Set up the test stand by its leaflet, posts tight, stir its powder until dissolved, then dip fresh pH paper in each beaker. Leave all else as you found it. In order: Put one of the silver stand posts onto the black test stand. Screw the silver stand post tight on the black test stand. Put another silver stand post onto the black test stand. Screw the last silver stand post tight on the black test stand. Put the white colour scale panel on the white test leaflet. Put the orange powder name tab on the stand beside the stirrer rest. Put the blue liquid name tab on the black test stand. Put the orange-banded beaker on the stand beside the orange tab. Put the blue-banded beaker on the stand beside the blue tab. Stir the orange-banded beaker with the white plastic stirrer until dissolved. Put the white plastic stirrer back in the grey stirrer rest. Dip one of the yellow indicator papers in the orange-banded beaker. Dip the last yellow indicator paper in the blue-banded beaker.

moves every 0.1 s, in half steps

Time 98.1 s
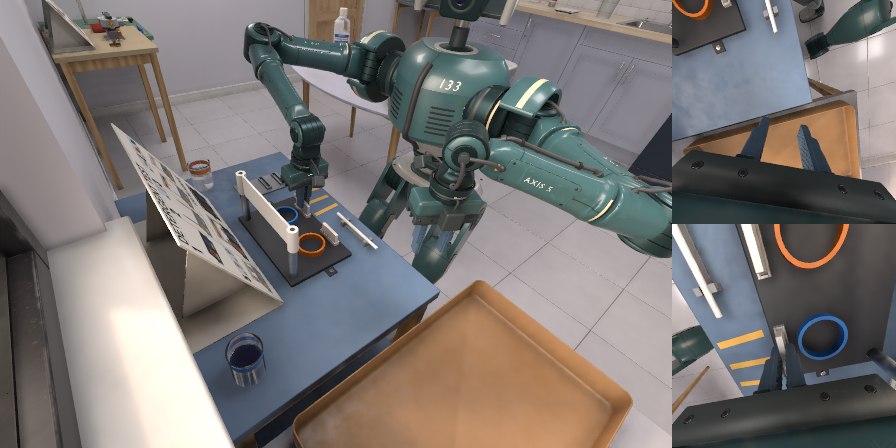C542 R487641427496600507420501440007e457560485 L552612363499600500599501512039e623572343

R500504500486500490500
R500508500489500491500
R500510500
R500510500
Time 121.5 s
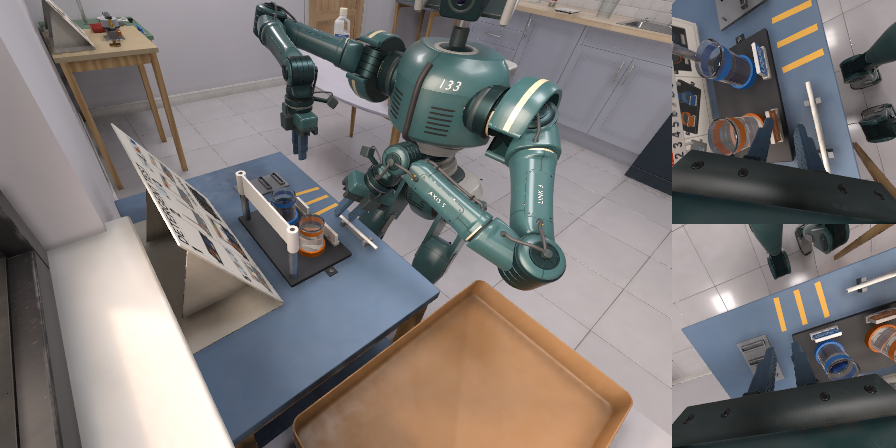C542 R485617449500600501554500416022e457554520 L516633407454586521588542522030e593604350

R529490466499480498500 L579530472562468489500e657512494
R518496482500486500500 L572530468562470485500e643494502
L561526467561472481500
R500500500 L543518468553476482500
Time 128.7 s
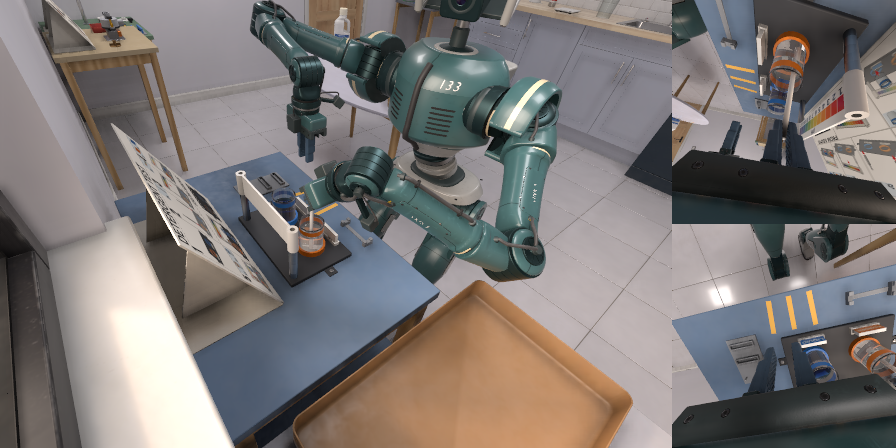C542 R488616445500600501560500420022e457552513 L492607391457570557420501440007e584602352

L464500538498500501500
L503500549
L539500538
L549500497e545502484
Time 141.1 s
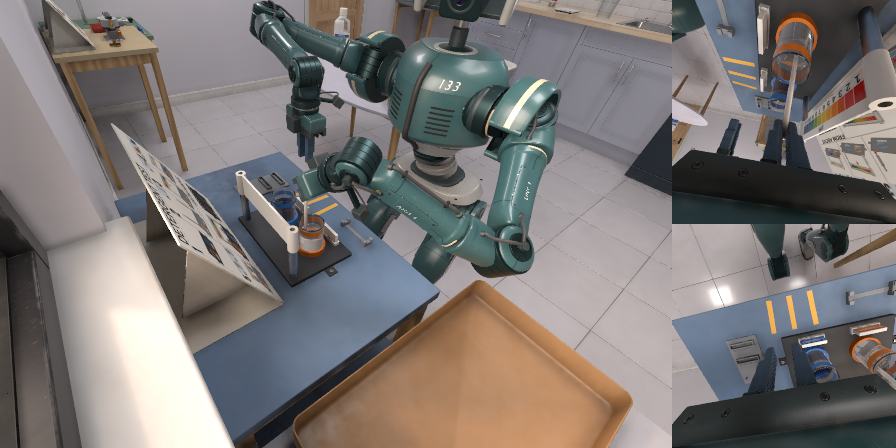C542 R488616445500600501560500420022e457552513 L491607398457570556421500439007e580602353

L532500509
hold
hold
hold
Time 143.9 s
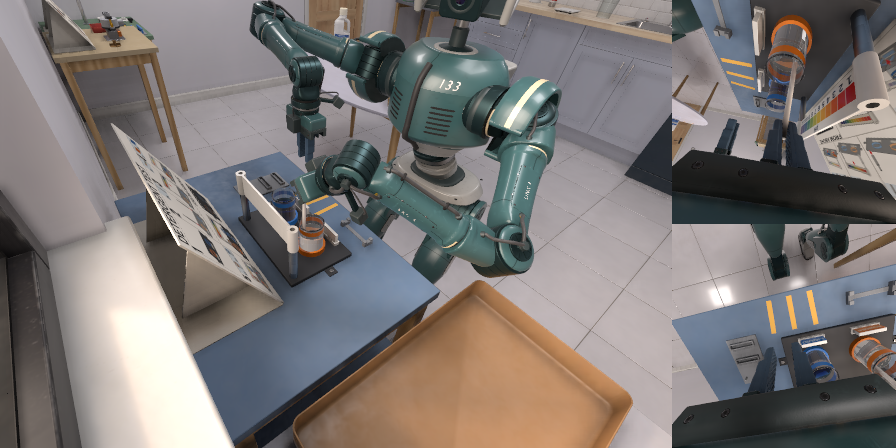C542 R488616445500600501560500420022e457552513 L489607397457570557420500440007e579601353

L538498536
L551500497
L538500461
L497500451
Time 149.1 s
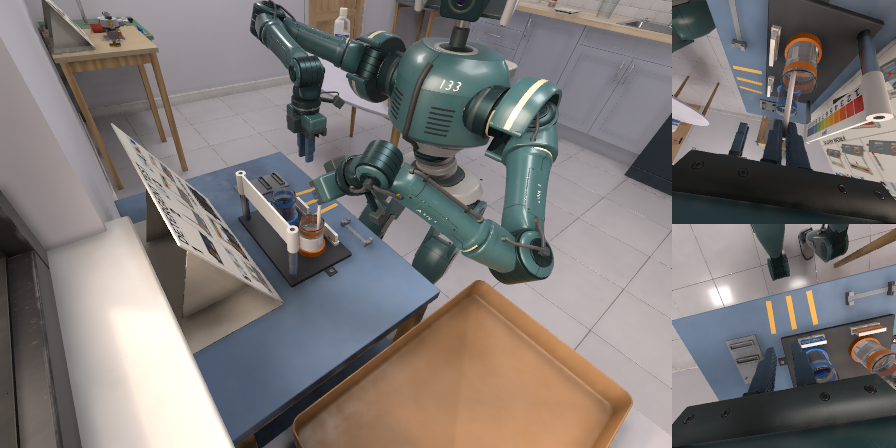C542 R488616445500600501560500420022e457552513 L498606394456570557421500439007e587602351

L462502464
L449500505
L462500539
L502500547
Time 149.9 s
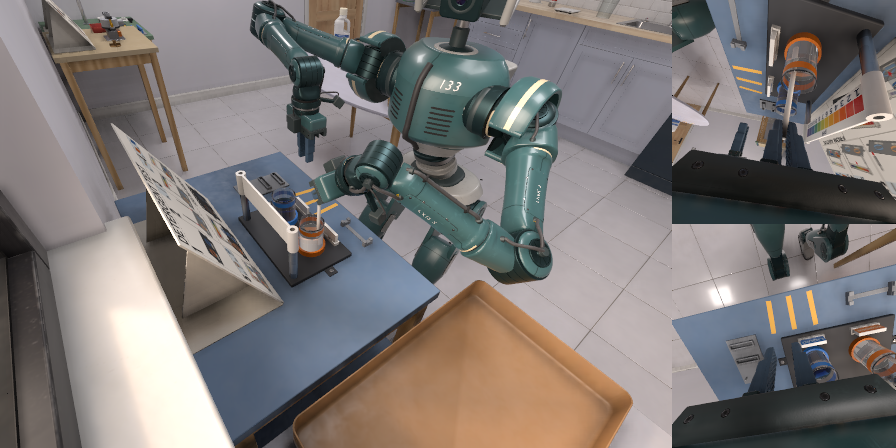C542 R488616445500600501560500420022e457552513 L498606394456570557421500439007e587603351

L462502464
L449500503
L462500539
L503500549e496498501
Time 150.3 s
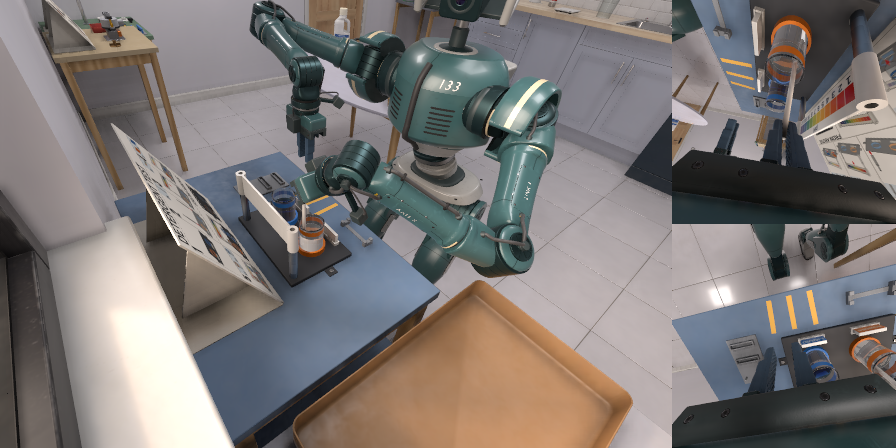C542 R488616445500600501560500420022e457552513 L489607397457570557420500440007e580601353

L539498538e529504491
L549498497
L538500459
L499502450
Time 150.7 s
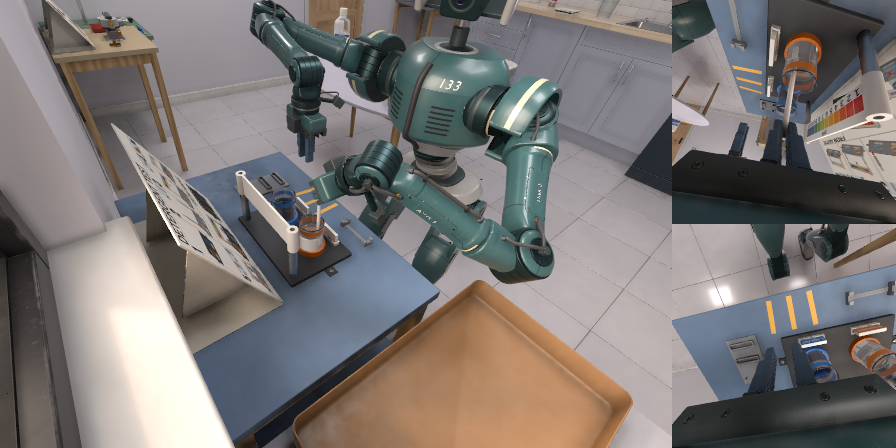C542 R488616445500600501560500420022e457552513 L498607394456570557421500439007e587602351

L462502464
L449500505
L462498539
L502498547
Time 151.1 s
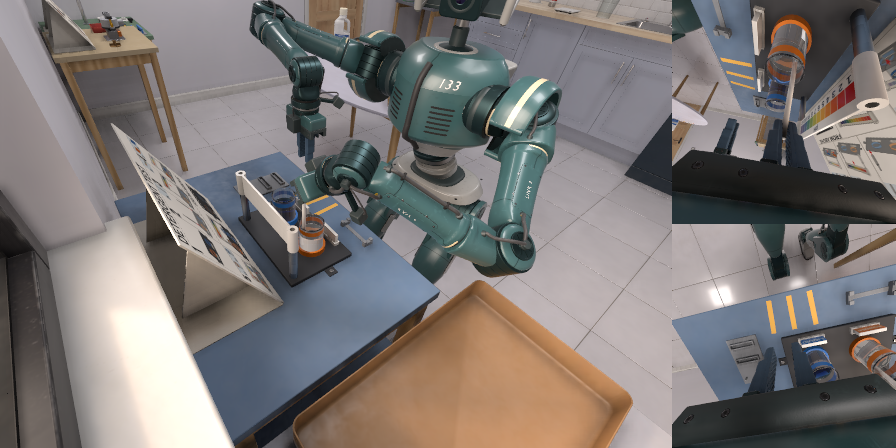C542 R488616445500600501560500420022e456552513 L489606397457570557420500440007e580601353

L540500536
L549500497
L536500462
L497500451
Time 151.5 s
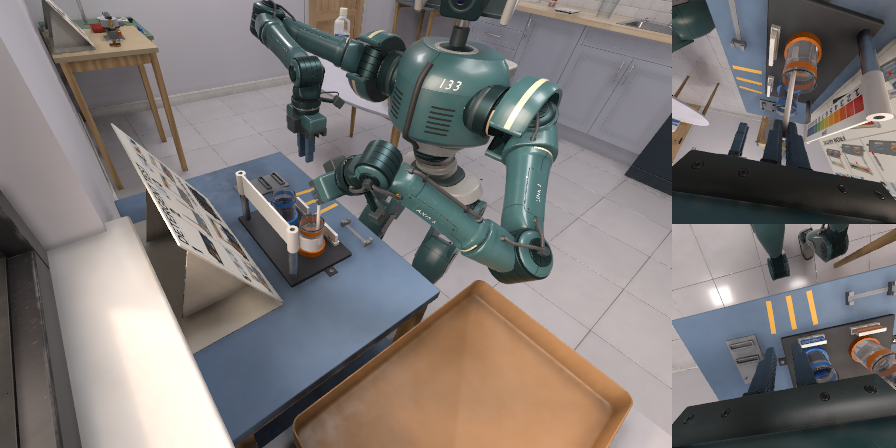C542 R488616445500600501560500420022e457552513 L498607394456570557421500439007e587602351

L462502464
L451500503
L464500538
L503500549
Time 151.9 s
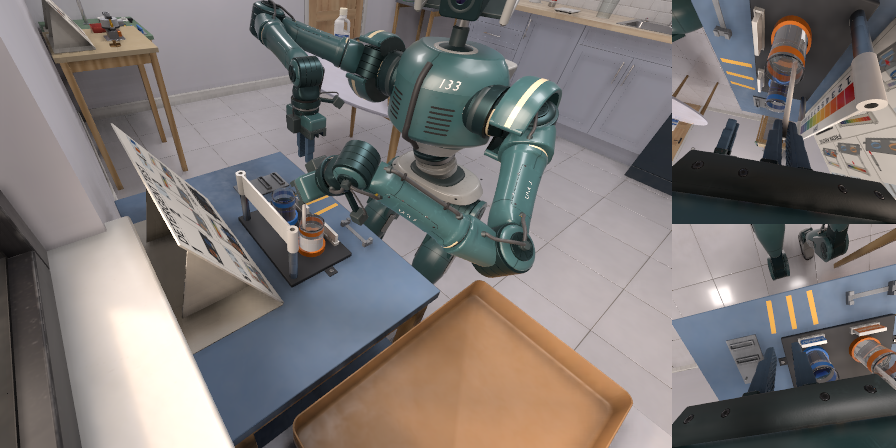C542 R488616445500600501560500420022e456552513 L489607397457570557420500440007e580601353

L539498538
L549500497
L538500459
L497500451e512488490
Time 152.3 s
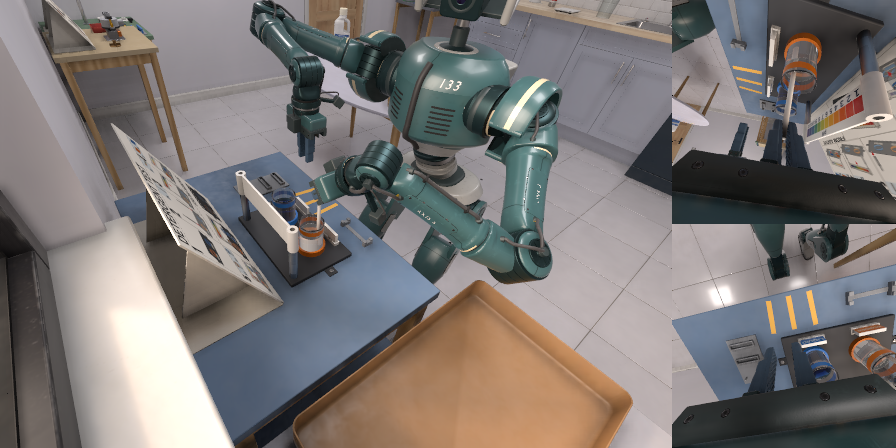C542 R488616445500600501560500420022e457552513 L498607394456570557421500439007e587603351

L462500464
L451500503
L462500539
L501500550
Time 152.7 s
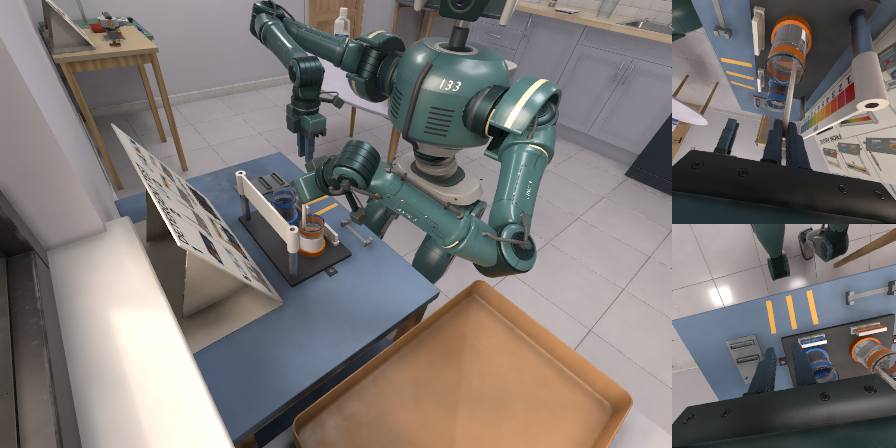C542 R488616445500600501560500420022e457552513 L489607397457570557420500440007e580601353

L538498536
L551500497
L538500461
L497500451
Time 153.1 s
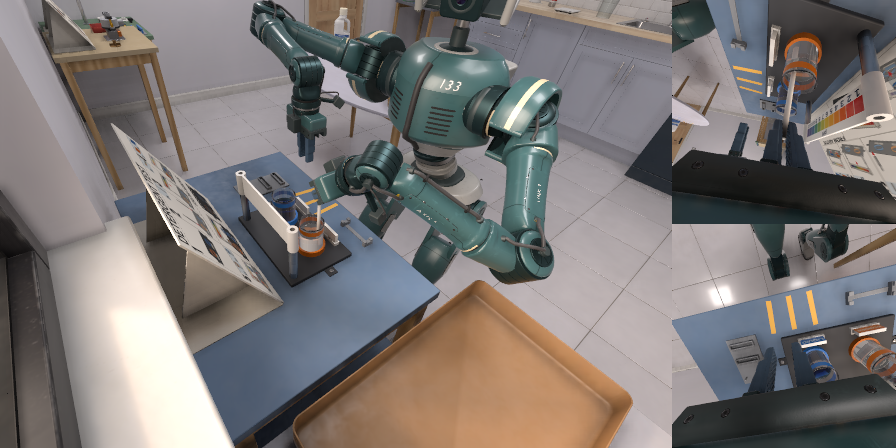C542 R488616445500600501560500420022e457552513 L498606394456570557421500439007e587602351

L462500464
L451500505
L462500539
L500500548
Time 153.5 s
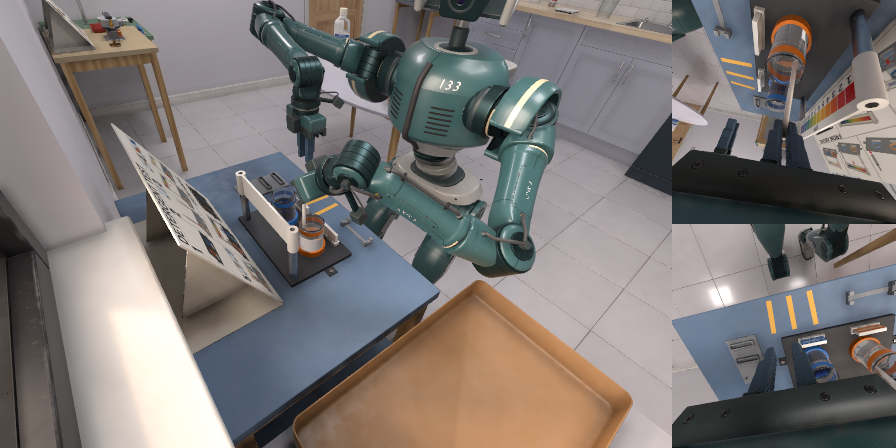C542 R488616445500600501560500420022e457552513 L489606397457570557420500440007e580601353

L538500536
L551500497
L538500461
L497500451
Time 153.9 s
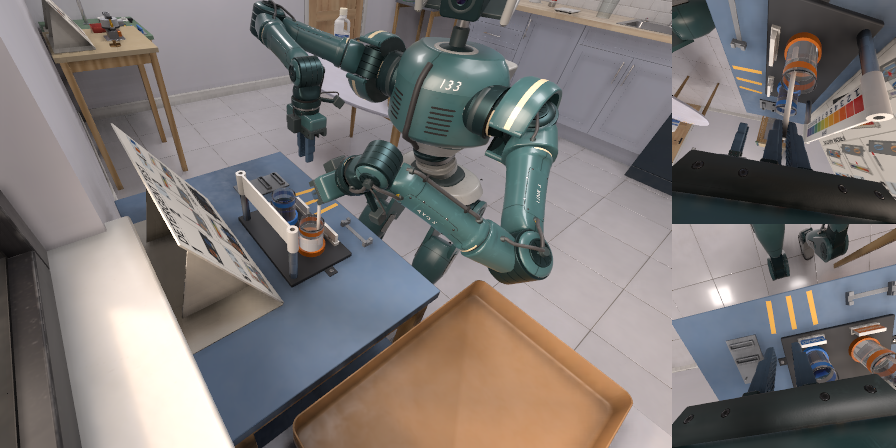C542 R488616445500600501560500420022e457552513 L498607394456570557421500439007e587603351

L462500464
L451500503
L464500538
L500500540e494500502
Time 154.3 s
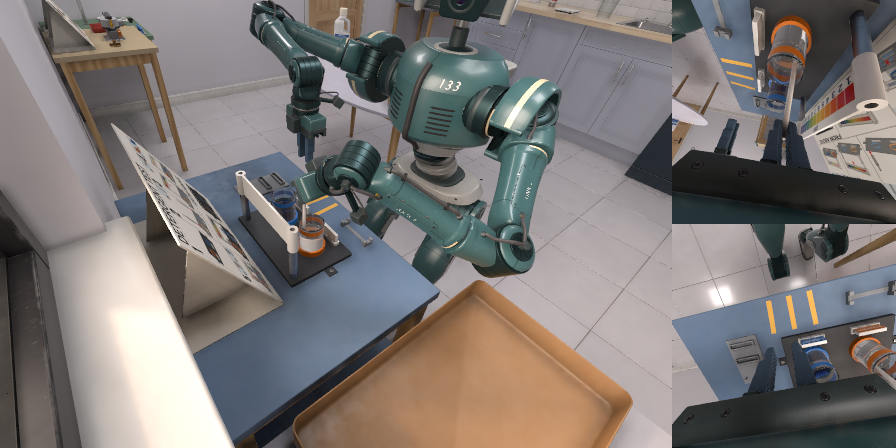C542 R488616445500600501560500420022e457552513 L489607396457570557420500440007e580601353

L533500525e524502490
L531500511
hold
hold
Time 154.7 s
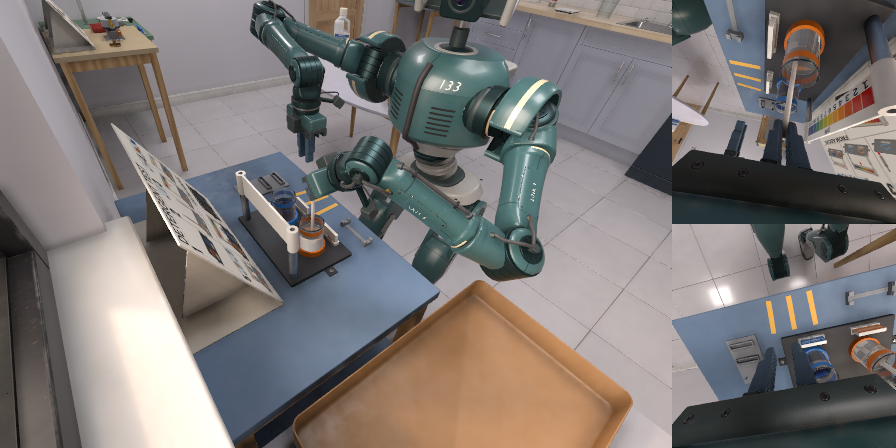C542 R488616445500600501560500420022e457552513 L494607399457570557421500439007e583602352

L500500500
hold
hold
hold
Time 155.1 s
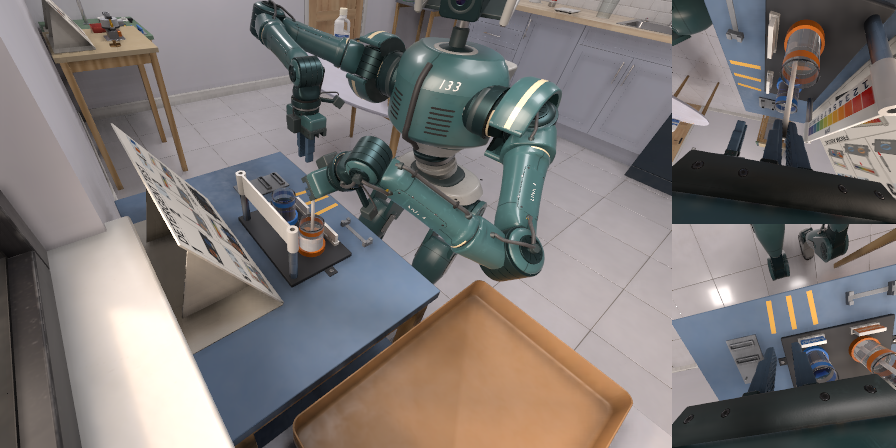C542 R488616445500600501560500420022e457552513 L494607399457570557420500439007e583602352

hold
hold
L518500484
L529500466
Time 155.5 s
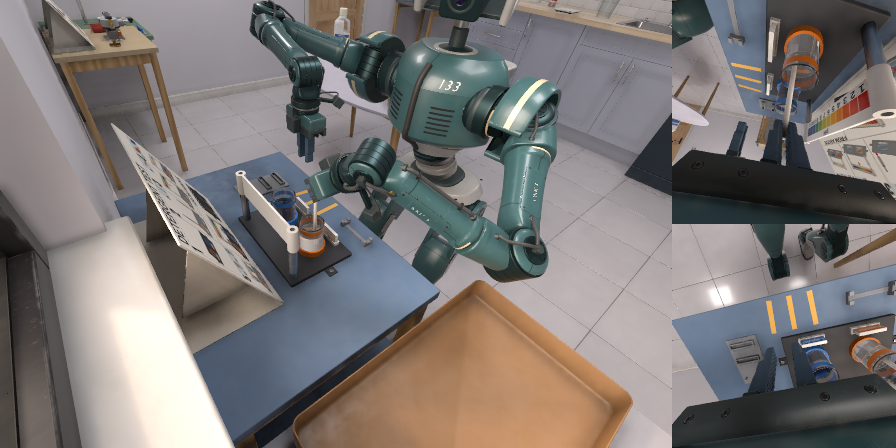C542 R488616445500600501560500420022e457552513 L497607396457570557421500439007e585602351

L502500460
L463500467
L449500505
L462500539
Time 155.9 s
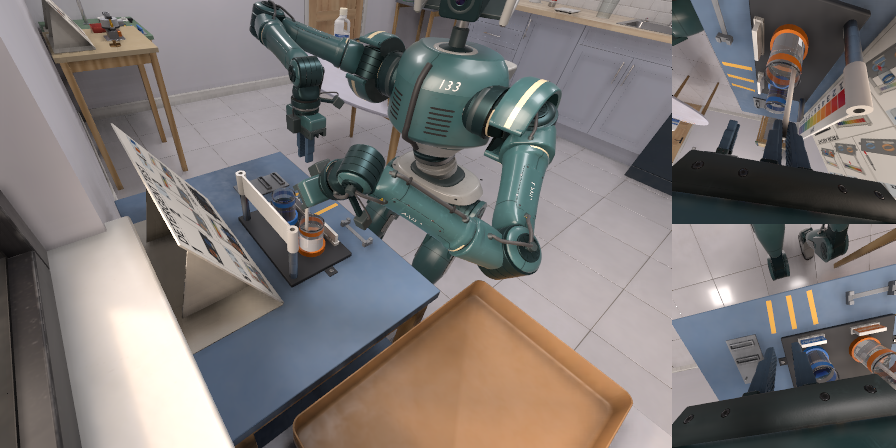C542 R487617445500600501560500420022e457552513 L490607394457570557420500440007e582601352

L503500549
L540500536
L549500497
L536498462
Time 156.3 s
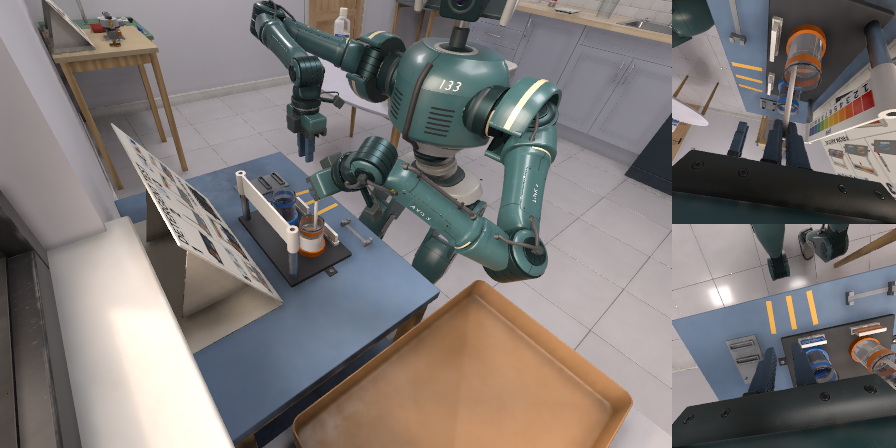C542 R488616445500600501560500420022e457552513 L497607397456570556421499439007e585602351

L497500451
L461502462
L451500505
L464500540
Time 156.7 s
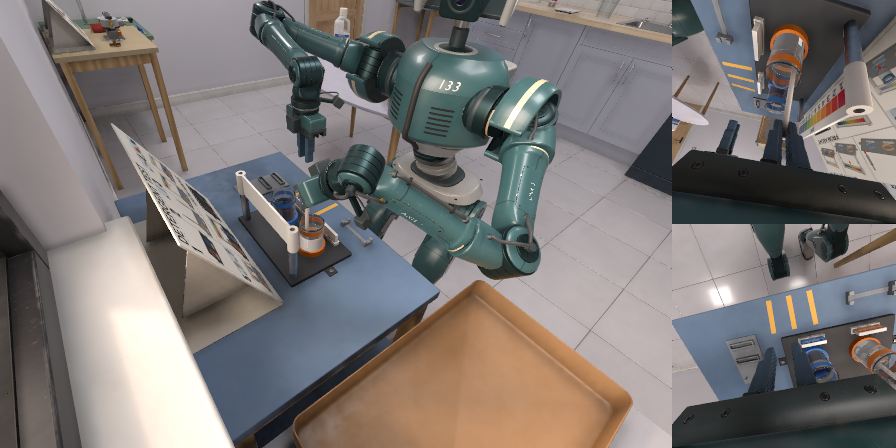C542 R488616445500600501560500420022e457552513 L490607394457570557420500440007e582601352

L503500549
L538498536
L549500495
L538500461e543496485
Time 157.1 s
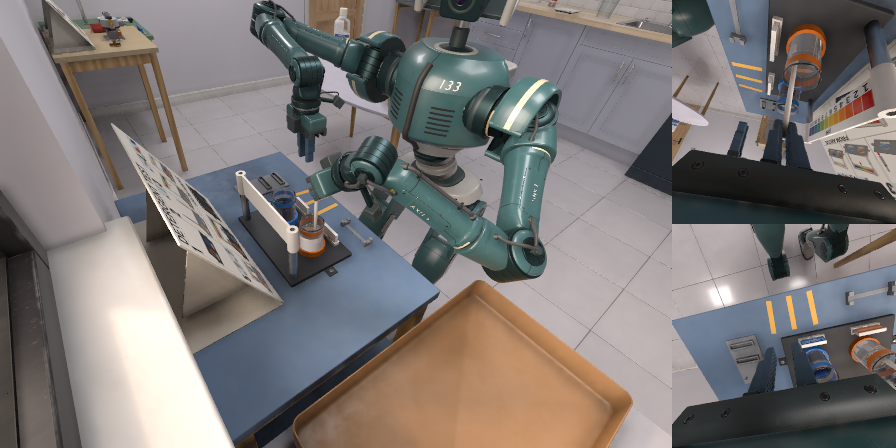C542 R488616445500600501560500420022e457552513 L497607397456570556421499439007e585603352

L499500450e512488492
L462500464
L449502505
L462500539
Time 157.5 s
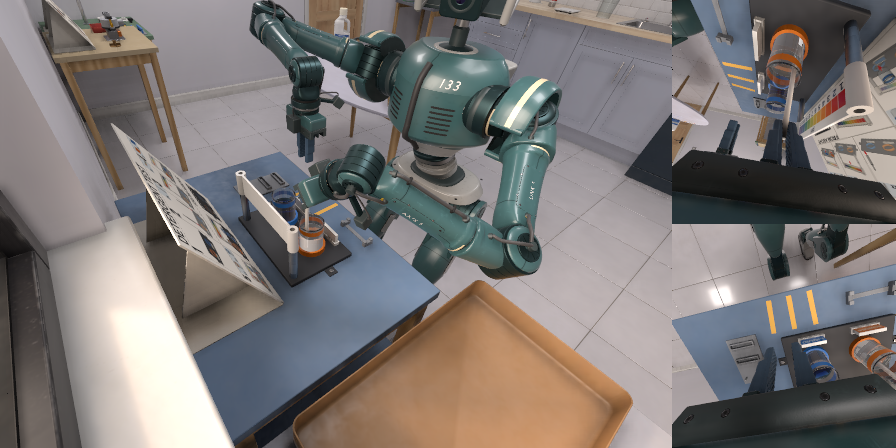C542 R488617445500600501560500420022e457552513 L490607394457570557420500440007e582601352

L502498547
L538498536
L549500497
L538500461
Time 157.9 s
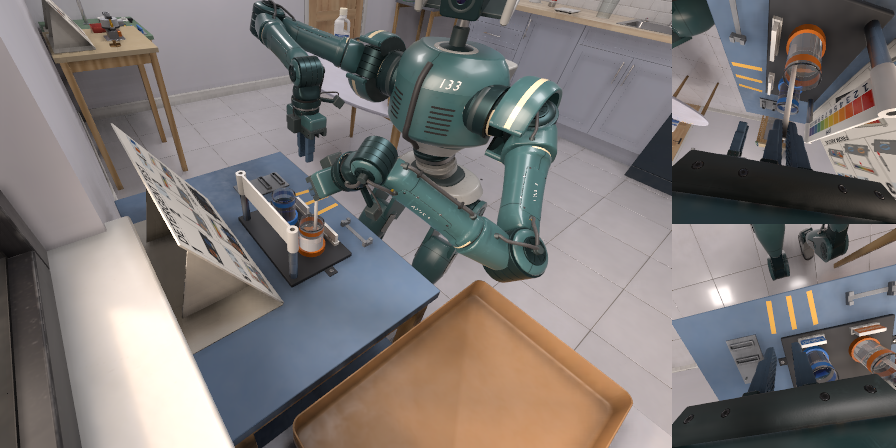C542 R488616445500600501560500420022e457552513 L497606397456570556421499439007e585602351

L497500451
L462502464
L451502505
L462500539
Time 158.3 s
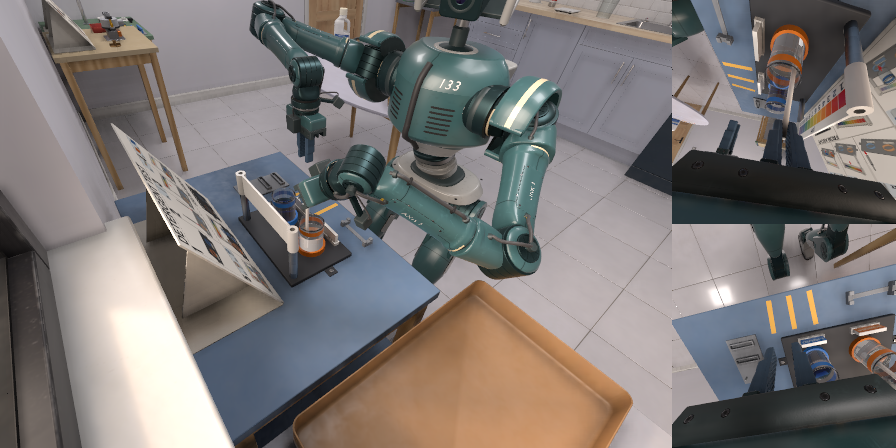C542 R488616445500600501560500420022e456552513 L490607394457570557420500440007e582601352

L500498548
L538498536
L551500497
L538500461
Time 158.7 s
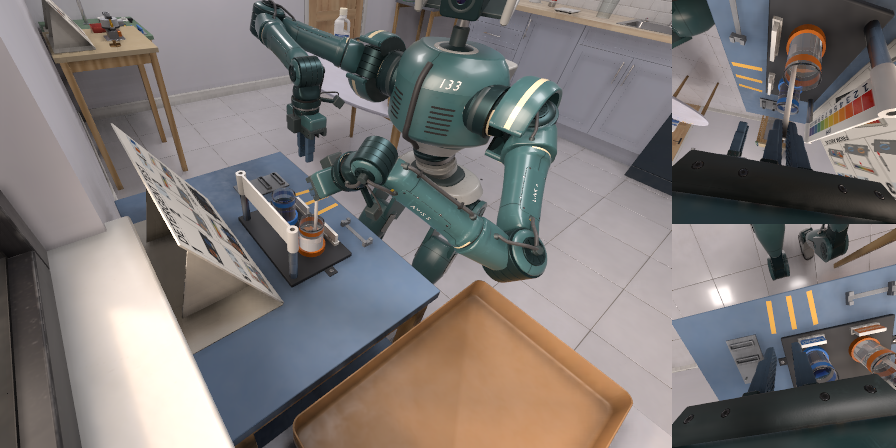C542 R488616445500600501560500420022e457552513 L497606397456570556421499439007e585603352

L497500451e510488491
L462502464
L451500505
L462500539
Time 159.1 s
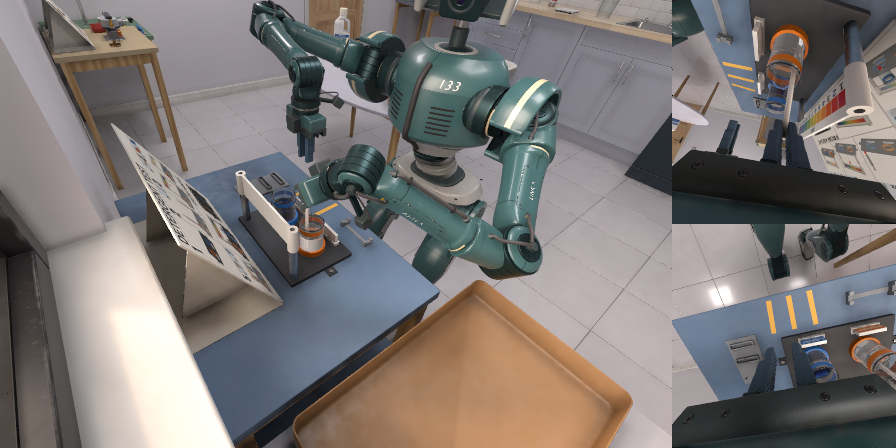C542 R488616445500600501560500420022e457552513 L490607394457570557420500440007e582601352

L500500548
L538498536
L551498497
L538500461
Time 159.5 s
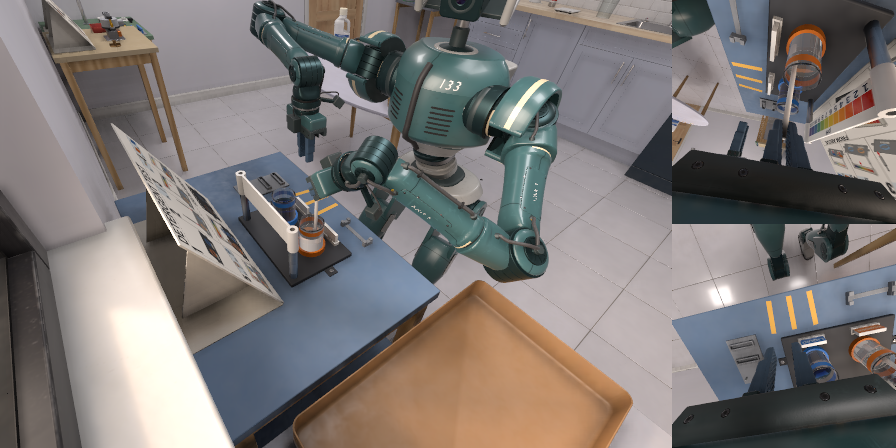C542 R488616445500600501560500420022e457552513 L497606397456570556421499439007e585602351

L497502451
L462502464
L451500505
L462498539
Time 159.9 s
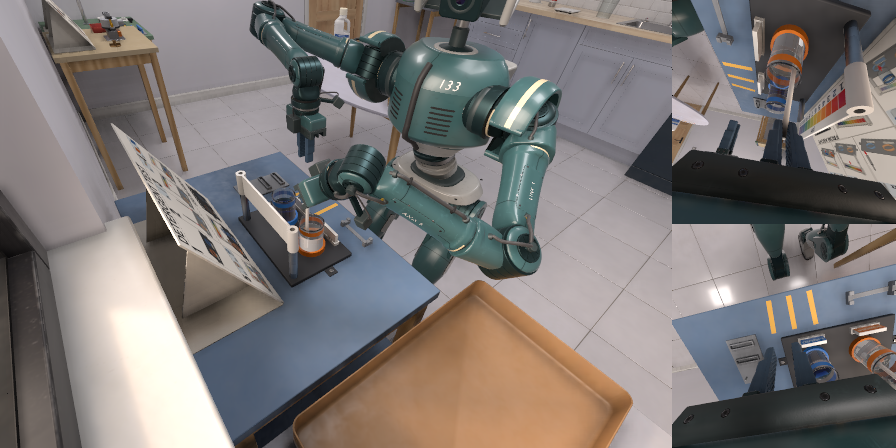C542 R488616445500600501560500420022e457552513 L490607394457570557420500440007e582601352

L500498548
L538500536
L551500497
L538500461
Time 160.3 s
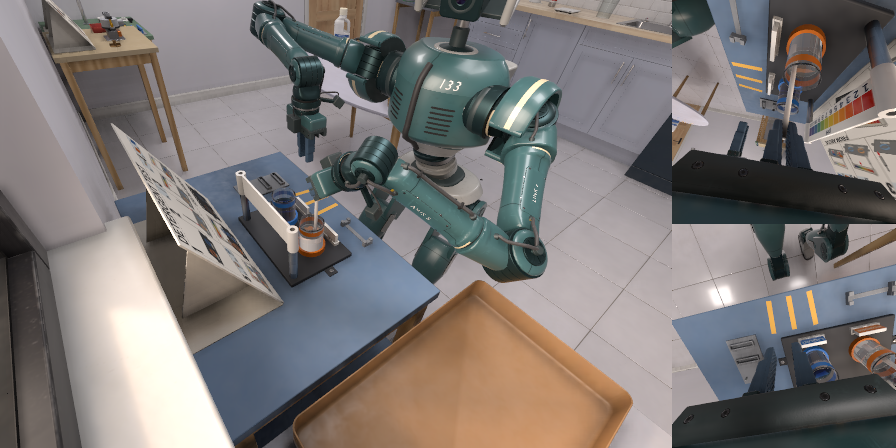C542 R488616445500600501560500420022e457552513 L497606397456570556421499439007e585602352

L497500451
L462502464
L451500503e459486509
L462500539
